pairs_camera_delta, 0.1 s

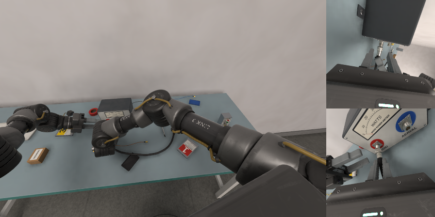R -312 124 698, -37 -16 92, 86 30 40, 12. L -363 87 700, 80 11 59, 50 -67 -55, 38. Base. Head -22 43. Camera 618, 0 -73 -68

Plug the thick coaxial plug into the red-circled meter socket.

R: position x=-1 y=-3 z=+4 rotation rx=+0.0 ry=+0.0 rz=+0.1 grip=-12 | L: position x=+0 y=+0 z=+0 | base forward=+0 left=+0 turn_left=+0.0
